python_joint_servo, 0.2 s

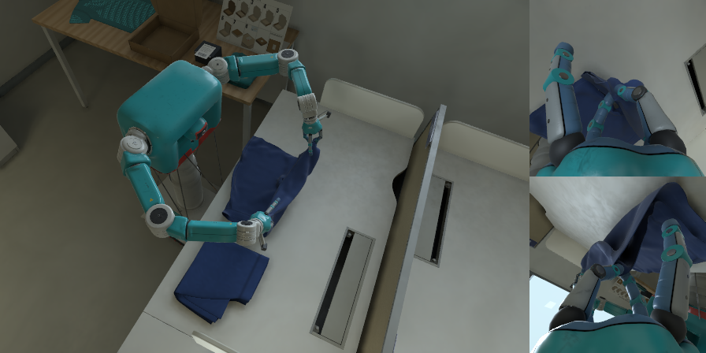R joints 79 51 -64 65 -51 68 26, 598 -154 164, 1 75 -67, -100 6 4, 0, tips 0 2 120, 75 0 122, 0 9 124, -83 0 119. L joints 89 61 -68 93 -98 84 65, 583 264 194, 34 2 -94, 91 24 34, 0, tips 0 3 122, 76 0 122, 0 -10 121, -75 0 122. Torso joints 334. Base. Camera 837 -729 1392, -24 50 -84, 85 52 7
right.servo_j([1.381, 0.882, -1.121, 1.135, -0.882, 1.194, 0.457])
right.gripper.move(0.000)
right.move_thumb(0.000, 0.002, 0.120)
right.move_index(0.075, 0.000, 0.122)
right.move_middle(0.000, 0.009, 0.124)
right.move_ring(-0.083, 0.000, 0.119)
left.servo_j([1.553, 1.068, -1.186, 1.618, -1.718, 1.462, 1.136])
left.gripper.move(0.000)
left.move_thumb(0.000, 0.003, 0.122)
left.move_index(0.076, 0.000, 0.122)
left.move_middle(0.000, -0.010, 0.121)
left.move_ring(-0.075, 0.000, 0.122)
torso.move(0.334)
base.move(0.000, 0.000, 0.000)

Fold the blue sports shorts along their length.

right.servo_j([1.374, 0.909, -1.118, 1.127, -0.884, 1.194, 0.456])
right.move_thumb(0.000, 0.027, 0.096)
right.move_index(0.075, 0.000, 0.121)
right.move_middle(0.000, -0.032, 0.079)
right.move_ring(-0.085, 0.000, 0.117)
left.servo_j([1.572, 0.987, -1.192, 1.505, -1.722, 1.456, 1.071])
left.move_thumb(0.000, -0.026, 0.095)
left.move_middle(0.000, 0.028, 0.084)
base.move(-0.011, -0.002, 0.029)
